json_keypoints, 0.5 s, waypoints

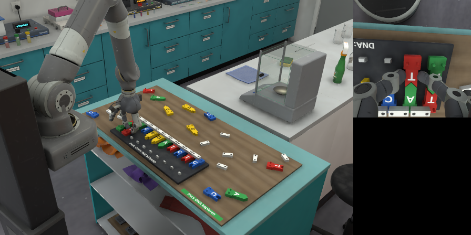R 480 115 48, 0 4 -100, 17 98 4, 20, tips 0 -24 176, 30 111 167, 0 20 178, -30 111 167. Base. Camera -447 -903 945, 66 53 -53, 63 -78 0
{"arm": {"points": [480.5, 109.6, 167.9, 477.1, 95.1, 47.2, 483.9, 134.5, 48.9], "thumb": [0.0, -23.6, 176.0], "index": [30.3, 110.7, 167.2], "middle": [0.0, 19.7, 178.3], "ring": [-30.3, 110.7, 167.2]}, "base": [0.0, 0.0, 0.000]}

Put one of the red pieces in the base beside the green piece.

{"arm": {"points": [480.3, 109.6, 167.5, 476.4, 92.1, 46.6, 484.2, 137.6, 48.6], "thumb": [0.0, -26.3, 176.0], "index": [30.3, 111.5, 167.1], "middle": [0.0, 22.3, 178.3], "ring": [-30.3, 111.5, 167.1]}, "base": [-0.2, 0.0, 0.000]}
